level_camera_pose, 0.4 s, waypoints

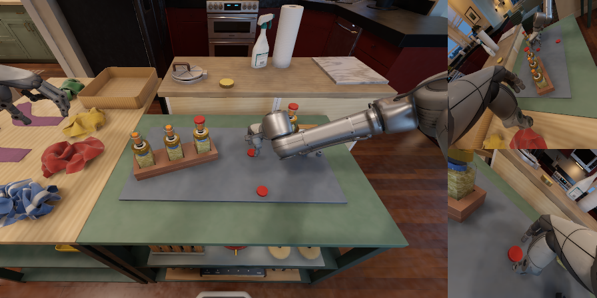R 121 552 541, -1 100 0, -20 0 98, 34, tips 13 16 134, 17 85 135, 7 47 81, -11 44 71. L -478 295 410, 0 100 0, -85 0 -53, 67, tips 12 -9 134, 25 -93 136, 7 -93 135, -11 -43 71. Base. Head 0 46. Camera 600, 0 72 70, 100 0 0
R530638385499600500480500598034t500500500i500500500m500500500r500500500 L380574352500600500415500447067t500500500i500500500m500500500r500500500 B500500500 E500500

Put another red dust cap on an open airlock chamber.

R530643385500600501480499598029t500502500i499498500m499500500 L381574352500600500415500447068i500499500m499499500r500499500 E503500
